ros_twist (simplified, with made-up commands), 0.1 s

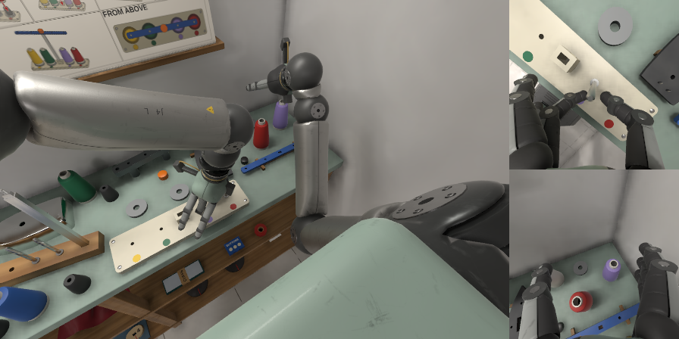R 623 -436 208, 76 -27 -58, -33 -94 0, 126, tips 0 -75 145, 23 74 147, 0 74 147, -23 74 147. L 453 -104 49, 18 21 -96, 59 -80 -7, 17, tips 0 18 144, 23 -87 140, 0 -17 145, -23 -87 140. Base. Camera 119 -43 589, 53 -34 -78, -54 -84 0

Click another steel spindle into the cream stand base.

right_twist: {linear: {x: 0.000, y: 0.000, z: 0.000}, angular: {x: 0.00, y: 0.00, z: 0.00}}
right_gripper: {position: 0.126}
right_thumb: {thumb_x: 0.000, thumb_y: 0.000, thumb_z: 0.000}
right_index: {index_x: 0.000, index_y: 0.000, index_z: 0.000}
right_middle: {middle_x: 0.000, middle_y: 0.000, middle_z: 0.000}
right_ring: {ring_x: 0.000, ring_y: 0.000, ring_z: 0.000}
left_twist: {linear: {x: -0.028, y: 0.036, z: 0.046}, angular: {x: 0.01, y: 0.00, z: -0.13}}
left_gripper: {position: 0.028}
left_thumb: {thumb_x: 0.000, thumb_y: 0.000, thumb_z: 0.000}
left_index: {index_x: 0.000, index_y: -0.018, index_z: -0.013}
left_middle: {middle_x: 0.000, middle_y: 0.000, middle_z: 0.000}
left_ring: {ring_x: 0.000, ring_y: -0.019, ring_z: -0.018}
cmd_vel: {linear: {x: 0.000, y: 0.000}, angular: {z: 0.00}}
